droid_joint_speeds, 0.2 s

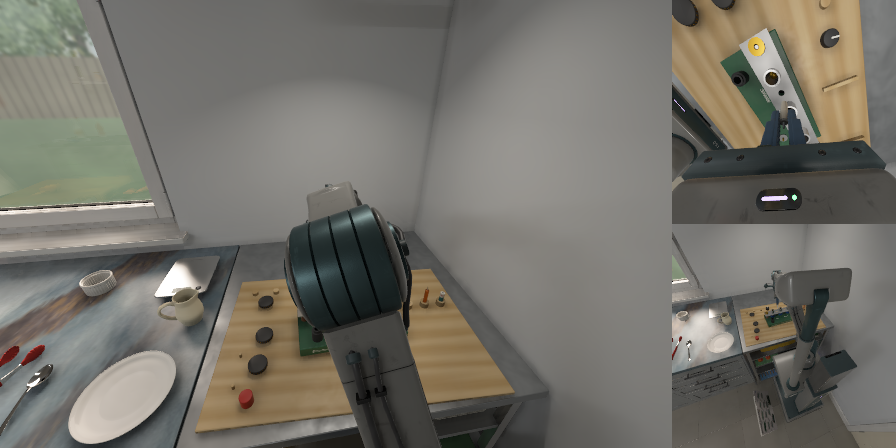R joints -46 23 -52 97 19 69 99, 538 52 1082, 1 -1 -100, 95 -33 1, 11. Torso joints 500. Base. Camera 13 138 1538, 87 -13 -48, -14 -99 0

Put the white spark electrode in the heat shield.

[-0.07, 0.12, -0.01, 0.15, 0.12, -0.20, -0.12, 1.00, 0.001, 0.000, 0.000, 0.00]
